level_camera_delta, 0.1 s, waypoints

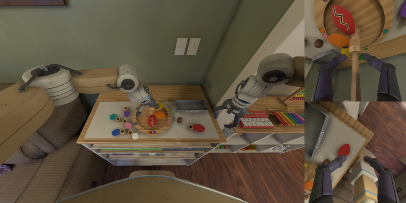R 363 470 275, 0 100 0, 52 0 -86, 43, tips 0 -30 146, 0 29 147. L -4 478 390, 23 87 44, -88 0 47, 43, tips 0 30 146, 0 -30 147. Base. Head 0 49. Camera 633, 0 75 66, 100 0 0

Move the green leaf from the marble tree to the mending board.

R499500500500500500501t500501500i500500500 L502517503501501500476t500488500i500513500 E504497
